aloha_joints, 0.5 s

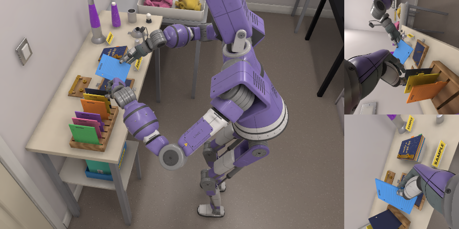R joints 50 50 -36 113 32 -59 149, 583 -189 1010, 65 70 -30, 40 -65 -64, 0, tips 17 39 124, 21 53 126, 4 51 124, -13 48 122. L joints 63 36 -40 104 67 -51 -69, 577 56 1034, 74 -15 -66, 12 99 -9, 13, tips 14 -32 125, 23 -61 125, 6 -61 125, -10 -40 66. Torso joints 476. Base. Camera 183 949 2012, 8 -64 -77, -99 -14 2
[1.102, 0.629, -0.694, 1.817, 1.171, -0.897, -1.208, 0.14, 0.014, -0.032, 0.125, 0.023, -0.061, 0.125, 0.006, -0.061, 0.125, -0.010, -0.040, 0.066, 0.876, 0.875, -0.625, 1.973, 0.560, -1.028, 2.600, 0.00, 0.017, 0.039, 0.124, 0.021, 0.053, 0.126, 0.004, 0.051, 0.124, -0.013, 0.048, 0.122, 0.476, 0.000, 0.000, 0.000]

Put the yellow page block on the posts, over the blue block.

[1.073, 0.626, -0.703, 1.798, 1.165, -0.867, -1.236, 0.13, 0.015, -0.033, 0.124, 0.023, -0.060, 0.125, 0.006, -0.061, 0.125, -0.010, -0.040, 0.066, 0.944, 0.876, -0.637, 1.665, 1.125, -0.936, 2.338, 0.00, 0.016, 0.070, 0.108, 0.019, 0.029, 0.115, 0.004, 0.047, 0.123, -0.012, 0.042, 0.119, 0.477, 0.000, 0.000, 0.000]
